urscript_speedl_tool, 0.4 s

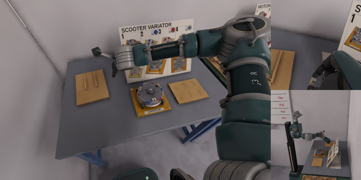R -108 437 444, -35 94 3, 5 -1 100, 7, tips 15 30 125, 15 60 126, 6 44 69, -10 41 61, -21 40 56. Base. Camera 555, 0 80 61, 100 0 0

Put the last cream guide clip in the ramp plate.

speedl(in_tool([-0.171, -0.066, -0.075, 0.24, 0.01, -0.66]), a=5)
rq_move(245)
set_thumb([0.000, 0.000, 0.000])
set_index([0.000, 0.000, 0.000])
set_middle([0.000, 0.000, 0.003])
set_ring([0.000, 0.001, 0.003])
set_little([-0.002, 0.000, 0.004])
set_base([0.000, 0.000, 0.000])
